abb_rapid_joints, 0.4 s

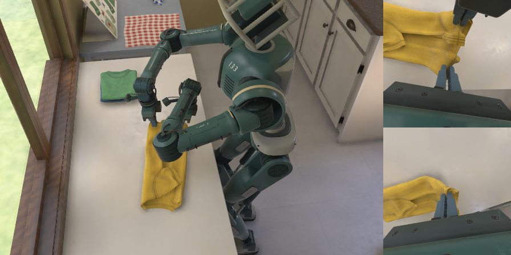R joints 76 12 -87 87 -97 93 78, 419 4 875, -12 -4 -99, -4 -100 4, 3. L joints 75 19 -95 126 60 -91 106, 309 9 875, 21 -5 -98, -4 -100 4, 6. Torso joints 388. Base. Camera 263 1160 2053, 0 -69 -72, -100 0 0
T_ROB_R: MoveAbsJ [76.4,11.9,-87.5,87.3,-97.1,93.0,77.6], vmax, fine, tool0;
T_ROB_R: g_MoveTo 3.4;
T_ROB_L: MoveAbsJ [75.1,19.0,-95.5,126.2,60.1,-91.2,105.8], vmax, fine, tool0;
T_ROB_L: g_MoveTo 6.5;
Set_torso [387.7];
Set_base [0.0,0.0,0.0];

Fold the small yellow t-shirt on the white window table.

T_ROB_R: MoveAbsJ [76.4,16.4,-87.3,90.1,-96.9,93.1,75.9], vmax, fine, tool0;
T_ROB_R: g_MoveTo 0.0;
T_ROB_L: MoveAbsJ [75.5,13.9,-95.4,121.6,60.9,-91.0,106.4], vmax, fine, tool0;
T_ROB_L: g_MoveTo 5.7;
Set_base [-4.6,26.2,0.0];
